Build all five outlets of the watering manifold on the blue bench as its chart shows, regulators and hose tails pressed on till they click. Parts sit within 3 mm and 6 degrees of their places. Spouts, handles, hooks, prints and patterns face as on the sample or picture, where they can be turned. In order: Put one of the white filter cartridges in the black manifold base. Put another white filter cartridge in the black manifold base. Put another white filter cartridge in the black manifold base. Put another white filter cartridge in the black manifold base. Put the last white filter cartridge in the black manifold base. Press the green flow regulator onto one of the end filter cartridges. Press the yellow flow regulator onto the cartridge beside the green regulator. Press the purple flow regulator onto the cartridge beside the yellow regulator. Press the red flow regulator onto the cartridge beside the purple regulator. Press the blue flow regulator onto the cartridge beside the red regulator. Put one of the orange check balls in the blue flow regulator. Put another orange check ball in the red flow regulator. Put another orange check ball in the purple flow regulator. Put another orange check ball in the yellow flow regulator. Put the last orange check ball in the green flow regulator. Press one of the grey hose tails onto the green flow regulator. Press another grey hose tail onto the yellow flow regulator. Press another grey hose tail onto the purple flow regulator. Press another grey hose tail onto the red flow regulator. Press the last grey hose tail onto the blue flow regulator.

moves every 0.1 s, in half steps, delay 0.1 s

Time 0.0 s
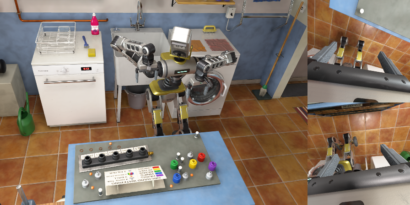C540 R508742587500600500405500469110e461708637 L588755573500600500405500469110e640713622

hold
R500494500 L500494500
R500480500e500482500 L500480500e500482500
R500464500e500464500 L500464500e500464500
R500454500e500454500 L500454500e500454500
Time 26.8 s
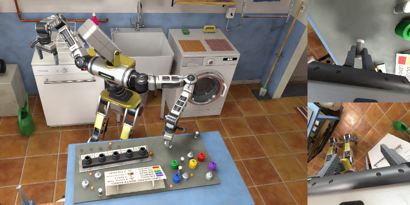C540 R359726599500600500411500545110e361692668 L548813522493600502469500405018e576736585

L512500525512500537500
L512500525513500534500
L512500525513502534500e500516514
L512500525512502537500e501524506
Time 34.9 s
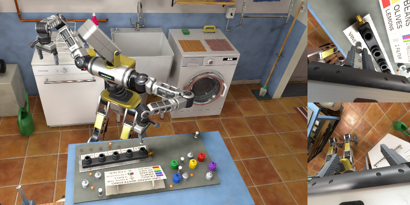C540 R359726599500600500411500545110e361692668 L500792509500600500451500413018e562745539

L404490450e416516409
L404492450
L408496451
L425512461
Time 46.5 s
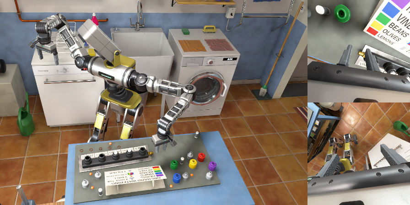C540 R359726599500600500411500545110e361692668 L539800496500600500411500455035e573737561

L609512496500494500500
L603518497500494500500
L580528496500494498500
L556534498500496498500
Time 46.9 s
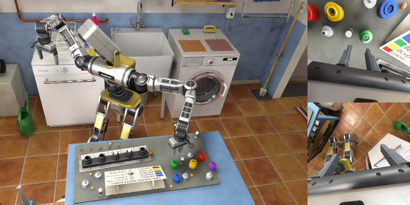C540 R359726599500600500411500545110e361692668 L562803495500600500413500451035e574736565

L530524500
hold
hold
hold
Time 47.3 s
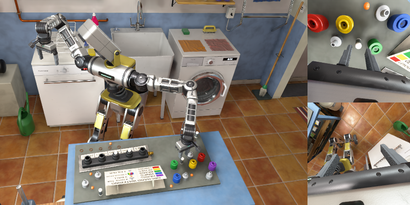C540 R359726599500600500411500545110e361692668 L568807495500600500414500450035e574736565

L500518500
L500536500
L500536500
L500524500
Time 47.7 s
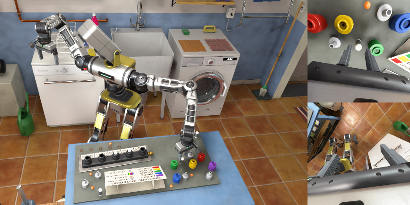C540 R359726599500600500411500545110e361692668 L567812495500600500414500450035e574736564

L500512500
hold
hold
hold
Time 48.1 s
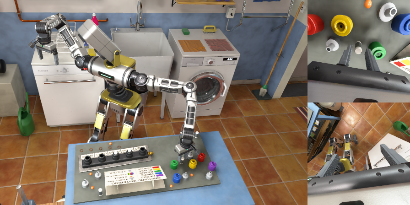C540 R359726599500600500411500545110e361692668 L568815495500600500414500450035e573736563

L500498500500500500479
hold
L500500500
hold
L498486500
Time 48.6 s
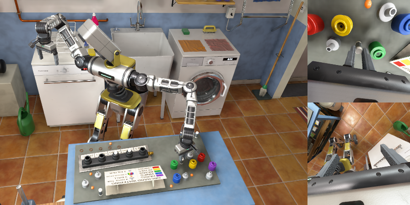C540 R359726599500600500411500545110e361692668 L568814495500600500414500450018e573736563

L494458501500500500494
L478438503e505502519
L449432508e504504516
L425440509e501498504
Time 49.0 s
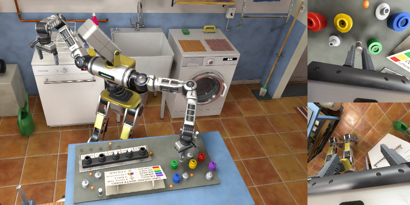C540 R359726599500600500411500545110e361692668 L564805496500600500414500450018e574736566

L409454512e499500496
L401468513
L397474513
L395480516
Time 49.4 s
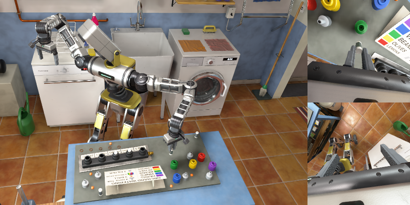C540 R359726599500600500411500545110e361692668 L544795498501600499414500450018e574737563

L395482516
L397484513
L397486513
L409496512
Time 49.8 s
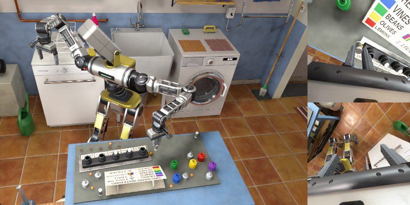C540 R359726599500600500411500545110e361692668 L521791502501600500414501450018e570740552

L428514509
L456520506
L482512503
hold
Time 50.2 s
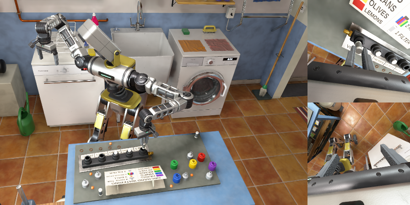C540 R359726599500600500411500545110e361692668 L508793504501600500414501450018e566743546

L500500500
hold
L500502500
L500508500
L500512500
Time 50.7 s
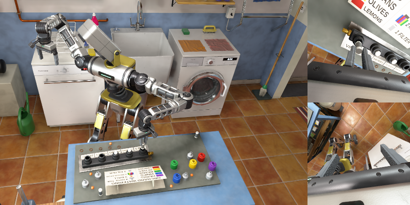C540 R359726599500600500411500545110e361692668 L508794504500600500414500450018e566743546

L500516500
L500520500
L500524500
L500528500
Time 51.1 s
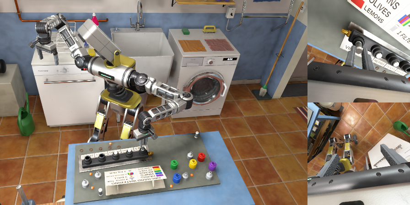C540 R359726599500600500411500545110e361692668 L508799504500600500414500450018e566743546

L500530500
L500526500
L500520502
L500512500
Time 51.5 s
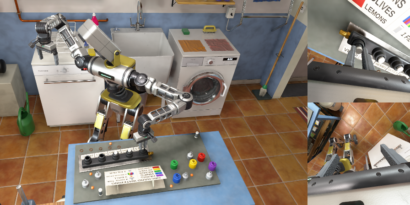C540 R359726599500600500411500545110e361692668 L508804504500600500414500450018e566744546

hold
L500502500
hold
hold
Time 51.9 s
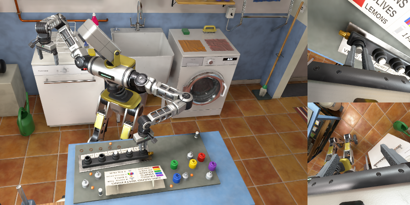C540 R359726599500600500411500545110e361692668 L508805504500600500414500450018e566744546

L500498500500500500517
hold
hold
hold
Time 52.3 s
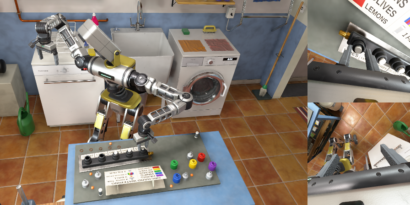C540 R359726599500600500411500545110e361692668 L508805504500600500414500450035e566744546

L504488501500498500500
L513464506
L535454519500496500500
L566466535500492500500
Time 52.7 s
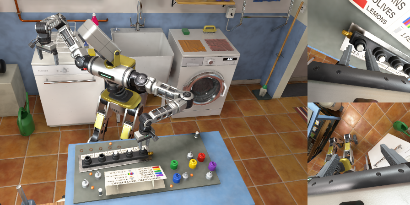C540 R359726599500600500411500545110e361692668 L512799506500600500414500448035e569741550

L588484546500490500500e537462600
L594498549500490500500e530464609
L594504549500490500500e520466608
L594508551502490500500
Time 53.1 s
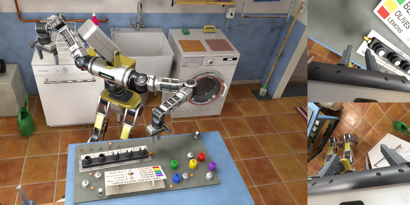C540 R359726599500600500411500545110e361692668 L531797516500600499419500442035e575733572

L594508551502490500500
L594508549500490500500
L594506549500490500500e491484586
L594506549500488500500e487492577
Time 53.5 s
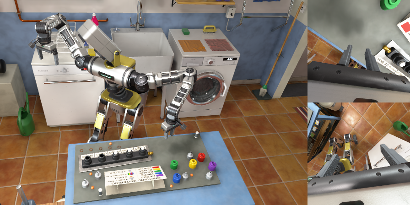C540 R359726599500600500411500545110e361692668 L552799526500600500423500436035e574727593

L594508549500488500500e484492567
L594508549502490498500e485494559
L594506549502490498500e485500551
L594508549500490500500
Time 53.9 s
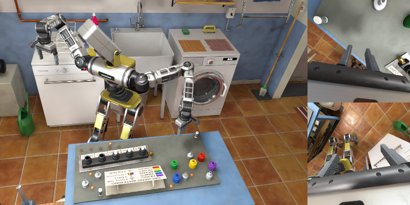C540 R359726599500600500411500545110e361692668 L573800537500600500429500430035e571727607

L594510549500490500500
L592512549500490498500
L581520543500490498500
L561530531500492500500
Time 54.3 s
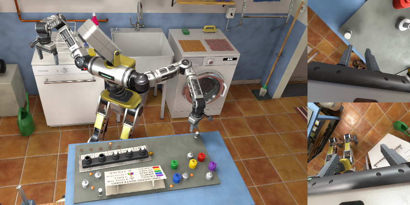C540 R359726599500600500411500545110e361692668 L592803547500600499434500425035e569728613

L537530517502494500500
L515516506
hold
hold
